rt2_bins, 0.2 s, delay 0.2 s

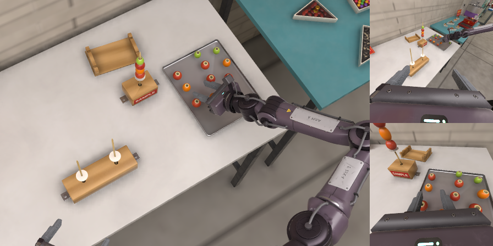R 563 -507 883, 82 -2 -57, -3 -100 -1, 45. L 488 101 1174, 21 -81 -55, -95 -29 8, 110. Base. Camera 253 191 2405, 17 -35 -92, -78 -62 9

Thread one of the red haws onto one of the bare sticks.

0 112 114 129 128 128 100 152 128 128 128 128 128 128 0 128 128 128
